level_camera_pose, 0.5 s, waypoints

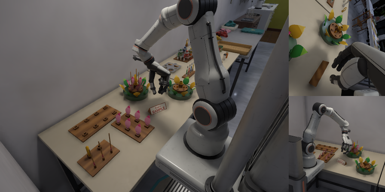R 83 559 855, -2 93 -38, 88 19 43, 22, tips 22 42 176, 34 85 178, 9 86 178, -14 57 92, -30 55 84. Base. Camera 698, 0 57 82, 100 1 0
R521640464498593462588519543022t500500500i500500500m500500500r500500500l500500500 B500500500

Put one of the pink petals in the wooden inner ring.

R492647436524583449553533578020t500504500i500502500m500502500r499500502l501500501
